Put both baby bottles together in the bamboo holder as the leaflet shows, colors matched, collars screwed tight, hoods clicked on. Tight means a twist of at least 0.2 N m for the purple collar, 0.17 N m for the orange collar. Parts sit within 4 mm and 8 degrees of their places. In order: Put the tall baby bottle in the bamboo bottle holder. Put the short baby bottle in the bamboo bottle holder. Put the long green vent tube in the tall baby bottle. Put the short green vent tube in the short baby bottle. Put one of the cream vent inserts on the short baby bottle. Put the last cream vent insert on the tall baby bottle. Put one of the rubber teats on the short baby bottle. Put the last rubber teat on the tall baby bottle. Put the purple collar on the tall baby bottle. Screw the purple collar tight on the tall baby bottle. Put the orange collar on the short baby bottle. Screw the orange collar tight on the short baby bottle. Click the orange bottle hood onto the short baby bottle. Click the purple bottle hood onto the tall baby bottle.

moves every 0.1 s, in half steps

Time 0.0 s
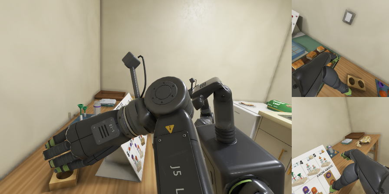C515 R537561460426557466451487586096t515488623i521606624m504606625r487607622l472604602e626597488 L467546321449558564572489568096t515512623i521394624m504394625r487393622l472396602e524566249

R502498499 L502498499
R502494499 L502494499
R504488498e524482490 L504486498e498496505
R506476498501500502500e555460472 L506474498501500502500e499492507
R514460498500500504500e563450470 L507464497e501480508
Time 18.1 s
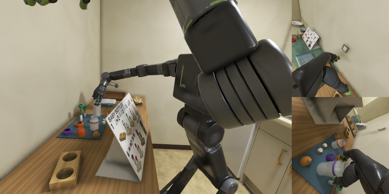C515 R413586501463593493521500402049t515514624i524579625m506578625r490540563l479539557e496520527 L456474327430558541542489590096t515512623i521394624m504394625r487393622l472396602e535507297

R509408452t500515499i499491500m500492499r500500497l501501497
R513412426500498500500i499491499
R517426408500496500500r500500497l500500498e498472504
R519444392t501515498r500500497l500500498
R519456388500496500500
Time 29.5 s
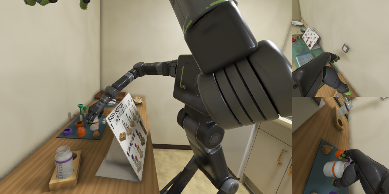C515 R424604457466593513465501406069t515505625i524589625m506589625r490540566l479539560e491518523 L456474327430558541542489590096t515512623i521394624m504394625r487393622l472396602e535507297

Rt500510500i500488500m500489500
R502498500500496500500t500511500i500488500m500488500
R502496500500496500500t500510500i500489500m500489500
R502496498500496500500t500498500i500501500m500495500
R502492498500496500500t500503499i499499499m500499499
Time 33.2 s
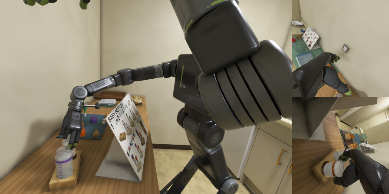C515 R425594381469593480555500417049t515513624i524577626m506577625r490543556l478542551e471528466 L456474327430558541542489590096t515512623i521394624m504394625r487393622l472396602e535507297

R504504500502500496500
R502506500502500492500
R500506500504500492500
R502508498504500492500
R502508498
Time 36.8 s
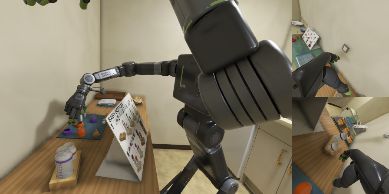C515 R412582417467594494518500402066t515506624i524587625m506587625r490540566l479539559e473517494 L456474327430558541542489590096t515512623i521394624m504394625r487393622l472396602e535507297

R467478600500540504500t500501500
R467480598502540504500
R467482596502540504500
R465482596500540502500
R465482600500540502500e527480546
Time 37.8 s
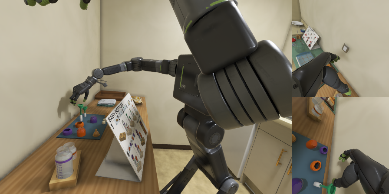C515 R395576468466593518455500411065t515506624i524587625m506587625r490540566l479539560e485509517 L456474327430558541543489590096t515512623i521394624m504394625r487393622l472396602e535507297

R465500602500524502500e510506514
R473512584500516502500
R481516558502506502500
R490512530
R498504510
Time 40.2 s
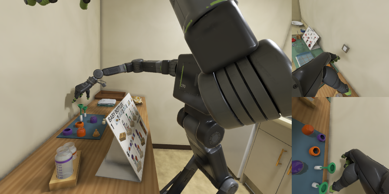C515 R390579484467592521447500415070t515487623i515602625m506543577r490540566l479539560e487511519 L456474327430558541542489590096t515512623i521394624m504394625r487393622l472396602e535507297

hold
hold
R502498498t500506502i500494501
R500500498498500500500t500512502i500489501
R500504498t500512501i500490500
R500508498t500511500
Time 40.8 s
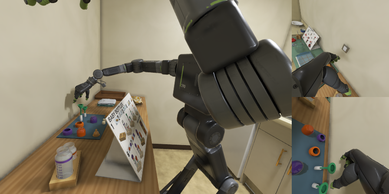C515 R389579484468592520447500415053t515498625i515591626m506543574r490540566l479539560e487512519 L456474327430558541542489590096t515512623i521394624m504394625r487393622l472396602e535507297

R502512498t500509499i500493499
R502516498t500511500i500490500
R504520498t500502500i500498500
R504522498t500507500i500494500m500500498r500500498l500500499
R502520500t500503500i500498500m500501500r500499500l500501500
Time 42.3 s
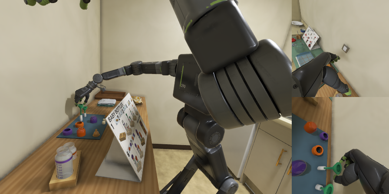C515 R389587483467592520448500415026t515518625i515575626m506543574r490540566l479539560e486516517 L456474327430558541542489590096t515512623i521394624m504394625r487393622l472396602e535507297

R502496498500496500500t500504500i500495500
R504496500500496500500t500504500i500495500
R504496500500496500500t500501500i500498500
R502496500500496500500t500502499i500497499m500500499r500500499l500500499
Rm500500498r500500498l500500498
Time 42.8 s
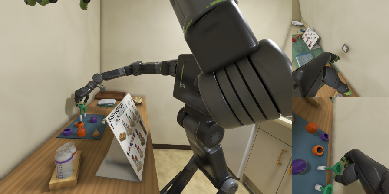C515 R389587484467593518450499413023t515519624i515572625m506543573r490540566l479539559e486517517 L456474327430558541542489590096t515512623i521394624m504394625r487393622l472396602e535507297

R502484498502498500500t500504499i500496499m500500497r500500497
R504460498502498500500t500505500l500500498
R506430492i500497500
R510410482500496500500t500504500e508460514
R520412458500492500500e502456508
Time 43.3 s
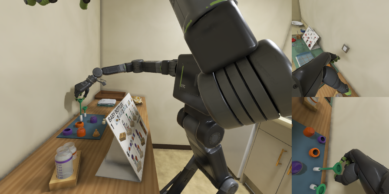C515 R390576482467592519452500412022t515521625i515573625m506543571r490540563l479539557e487512519 L456474327430558541542489590096t515512623i521394624m504394625r487393622l472396602e535507297

R529428428500486500500
R537446404500482500500
R541458394500480500500
R541464392500478500500e486484480
R543466392500476500500e482480474
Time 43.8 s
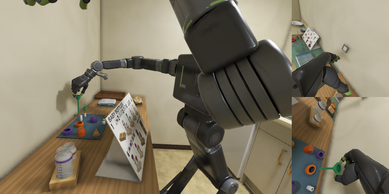C515 R398563458464592513467500406022t515520625i515573626m506543571r490540563l479539557e485505518 L456474327430558541542489590096t515512623i521394624m504394625r487393622l472396602e535507297

R543468392500474500500e480484470 L504498500
R543470392498474500500e478488466
R543472392498474498500e476490460
R543474392500472498500e473492454
R543474392500472500500e473490450
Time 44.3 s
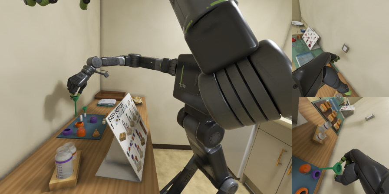C515 R407556431463593505489500401022t515520625i515573626m506543571r490540563l479539557e480502509 L456475327430558541542489590096t515512623i521394624m504394625r487393622l472396602e535507297

R543474392500472500500e473492446
R543476392498472500500e475492444
R543476392498472500500
R541478392500472500500
R541478392500474500500
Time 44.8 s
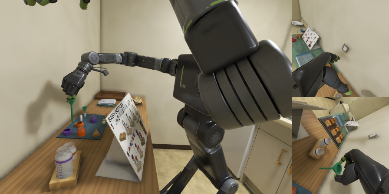C515 R416551404462593496512500401022t515520625i515573626m506543571r490540563l479539557e473500495 L456474327430558541542489590096t515512623i521394624m504394625r487393622l472396602e535507297

R543480392500474500500e479496422
R543482392498476500500e483492420
R543482390498476502500
R543486390500478502500
R543490394500482500500
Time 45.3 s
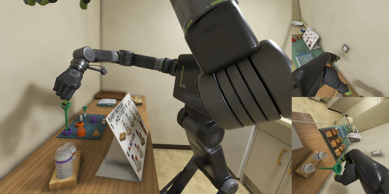C515 R425548377464592488531500405022t515520625i515573626m506543571r490540563l479539557e469499475 L456474327430558541542489590096t515512623i521394624m504394625r487393622l472396602e535507297

R541494396500486500500e499502406
R537500408498490500500e503502418
R529508428
R519512456
hold
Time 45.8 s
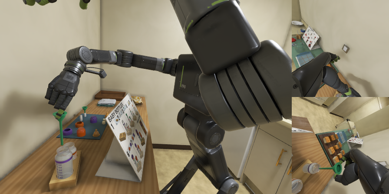C515 R432549358465593486537500407022t515521625i515573626m506543571r490540563l479539557e469500458 L456475326430558541542488590096t515512623i521394624m504394625r487393622l472396602e535507297

hold
R500498504
hold
R502498502
R502500502
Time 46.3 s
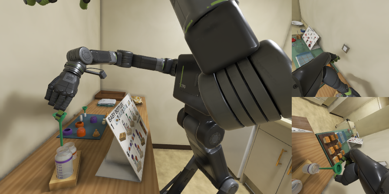C515 R432550358465592486537499407022t515521625i515573626m506543571r490540563l479539557e469501457 L456474327430558541543489590096t515512623i521394624m504394625r487393622l472396602e535507297

R502514504
R502534506
R502558506502500498500
R500576506e500538492
R502592504e500548488
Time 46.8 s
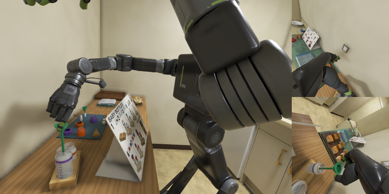C515 R432562359466593487537500407022t515521625i515573626m506543571r490540563l479539557e469506457 L456474327430558541542489590096t515512623i521394624m504394625r487393622l472396602e535507297

R502596502e504554494
R502592502e504556488
R502576502e506548490
R504558504e504538488
R502540504e504528492
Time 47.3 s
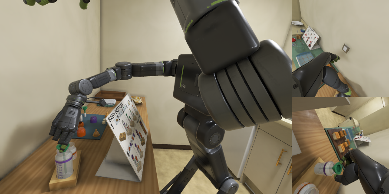C515 R432581359466593487537500407022t515521625i515573626m506543571r490540563l479539557e470518455 L456474327430558541543489590096t515512623i521394624m504394625r487393622l472396602e535507297

Re502516494
R502508504
hold
hold
hold
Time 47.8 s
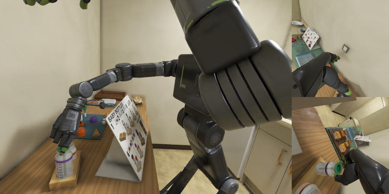C515 R432583359466593486537500407022t515521625i515573626m506543571r490540563l479539557e470520455 L457474326430558541542489590096t515512623i521394624m504394625r487393622l472396602e535507297

R500498502
Rt501502500
R502498502500498500500t500501500i500499500
R502498502500496500500t500499500i500501500
Rt500499500i500502500
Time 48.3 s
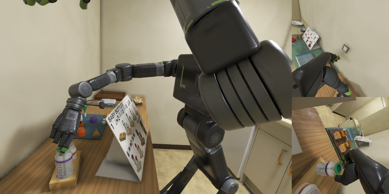C515 R432583359466593486538500407024t515520625i515574626m506543571r490540563l479539557e470520455 L456474326430558541542489590096t515512623i521394624m504394625r487393622l472396602e535507297

R500496506500496500500t500498500i500502500
R498482520500500500500t500497500i500502500
R490468538500506500500t500494500i500505500m500500501r500500501
R479462570498512500500i500505500m500500502r500500502l500500502e489468566
R471470596498516500500m500500502e491468586
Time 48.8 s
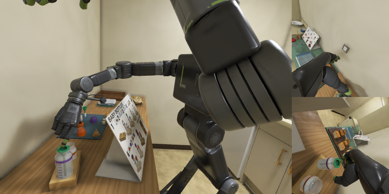C515 R429578368465593487534500406032t514514625i515579626m506543572r490540564l479539558e469517461 L456474326430558541543488590096t515512623i521394624m504394625r487393622l472396602e535507297

R465480616500520500500m500500502r500500502e495470598
R465488618500524500500l500500501e501478594
R463490618500526500500m500500501e509482596
R463490616500526500500e515482592
R465494616502526500500e517482582
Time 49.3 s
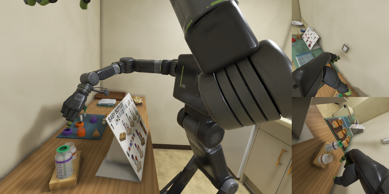C515 R421576393463593493517499401033t514513625i515580626m506543574r490540566l478539559e470511485 L456474327430558541543489590096t515512623i521394624m504394625r487393622l472396602e535507297

R465496616500528500500
R463496616500530500500
R463498616500532500500
R465498614502532500500e527488564
R465502616502532500500e529488560
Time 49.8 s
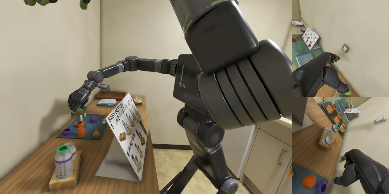C515 R412576425463593504489500401033t514513625i515580626m506543574r490540566l478539559e477508503 L456474327430558541543489590096t515512623i521394624m504394625r487393622l472396602e535507297

R463500614500530500500e527490554
R463502614500530500500
R463504614500530500500
R465506616502530500500
R463506614502530502500
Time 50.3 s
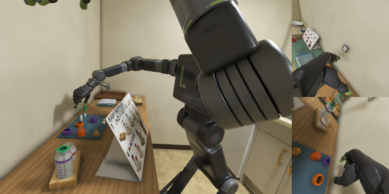C515 R403577454465593513464500407033t514513625i515580626m506543574r490540566l478539559e484508516 L456474327430558541543489590096t515512623i521394624m504394625r487393622l472396602e535507297

R463508614500528502500
R463510614500526502500e520504526
R463510616500526500500
R465512614502524500500
R465518612502522500500
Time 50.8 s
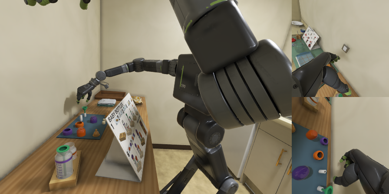C515 R396580479468593520446500416033t514513625i515580626m506543574r490540566l478539559e489510522 L456474327430558541542489590096t515512623i521394624m504394625r487393622l472396602e535507297

R465524608500518502500
R467530604500514502500
R477536580
R485538554502504500500
R494526526
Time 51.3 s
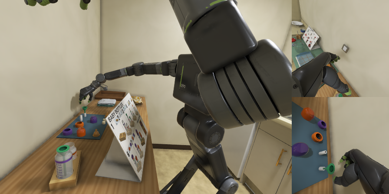C515 R389589502470593523438500421033t514513625i515580626m506543574r490540566l478539559e489517521 L456474327430558541542489590096t515512623i521394624m504394625r487393622l472396602e535507297

hold
R502496500500500502500
hold
hold
hold
R502514496
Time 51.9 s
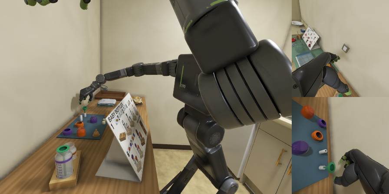C515 R388590503470592523438499421033t514513625i515580626m506543574r490540566l478539559e489519520 L456474327430558541542489590096t515512623i521394624m504394625r487393622l472396602e535507297

R502532494502500500500e492514486
R504542494e492518484
R502536496e492518484
R504522498
hold
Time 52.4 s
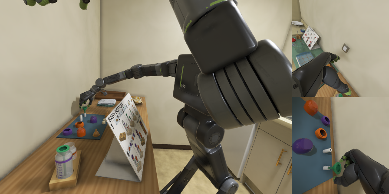C515 R388598502470592524438500422033t514513625i515580626m506543574r490540566l478539559e487522517 L456474327430558541542489590096t515512623i521394624m504394625r487393622l472396602e535507297

hold
hold
hold
R502496500500498500500t501505500i500495500
hold
R502498498500496500500t500505500i500495500
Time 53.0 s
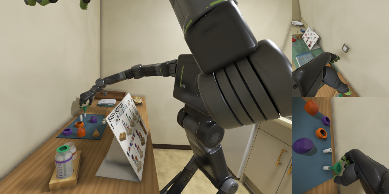C515 R388598502470592524439500421028t515517625i515577626m506543574r490540566l478539559e487523517 L456474327430558541542489590096t515512623i521394624m504394625r487393622l472396602e535507297

R502498498500496500500t500505500i500494500
R502496498500496500500i500494500
R502496500500496500500t500504500i500494500
Rt500503499i500496499
R504492500500496500500m500500498r500500499l501500499
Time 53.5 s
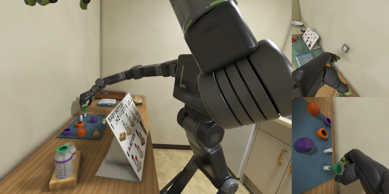C515 R388598502469592523441500419023t515520625i515572626m506543574r490540566l478539559e487523517 L456474327430558541542489590096t515512623i521394624m504394625r487393622l472396602e535507297

R504470498r500500498l501500498
R504446494m500500497r500500497
R510428474500494500500
R519424448500488500500
R529434420500482500500e508458516
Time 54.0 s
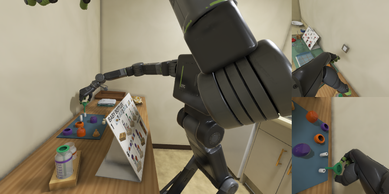C515 R390587498468592521445500416023t515520624i515572625m506543571r490540563l479539557e489517521 L456474327430558541543489590096t515512623i521394624m504394625r487393622l472396602e535507297

R535450402500478500500e500466506
R539464390500472500500
R539470388500470500500
R539474388500468500500
R539474388500466500500
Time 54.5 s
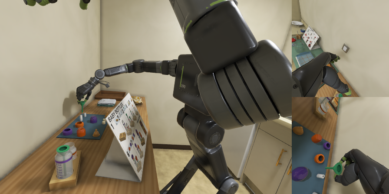C515 R396579475464592515463500407022t515520624i515571625m506543571r490540563l479539557e488512521 L456474327430558541542489590096t515512623i521394624m504394625r487393622l472396602e535507297

R541476386500464500500e480492474
R541478388500464500500e476492468
R539478386498462500500e470494460
R539480388498462498500
R539482388500462498500
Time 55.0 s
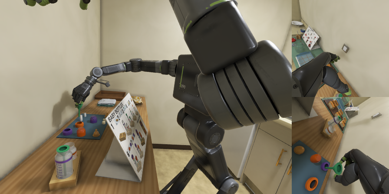C515 R406574444462592502495500400022t515520624i515571625m506543571r490540563l479539557e482511513 L456475327430558541542489590096t515512623i521394624m504394625r487393622l472396602e535507297

R539480388500464500500
R539484388500464500500e467502438
R539486388500464500500e469500434
R539486386498466500500e469500428
R539490388498468500500
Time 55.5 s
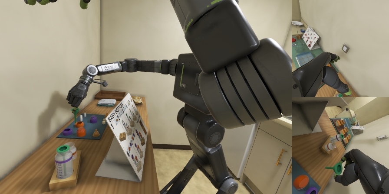C515 R414570417463592491525500403022t515520624i515571625m506543571r490540563l479539557e475511499 L456474327430558541542489590096t515512623i521394624m504394625r487393622l472396602e536506297

R541490388498470500500
R539492390500474500500
R539498390500478500500e481504414
R535502394500482502500
R529510416
